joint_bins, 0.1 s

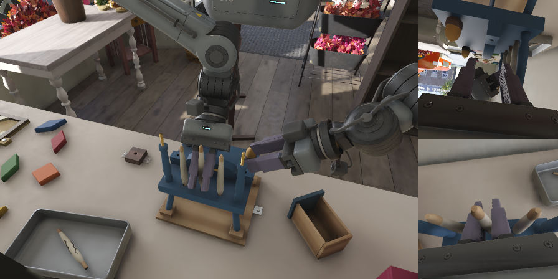R joints 97 6 -116 107 -67 -51 4, 530 11 167, 77 8 -64, 11 -99 1, 15. L joints 98 57 -120 112 -19 26 62, 451 103 198, 0 -82 -57, 100 0 0, 40. Torso joints 478. Base. Camera 830 139 587, -69 -25 -68, -33 94 -1

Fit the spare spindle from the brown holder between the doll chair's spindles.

128 128 128 128 128 128 128 0 128 128 128 128 128 128 128 109 128 128 128 128
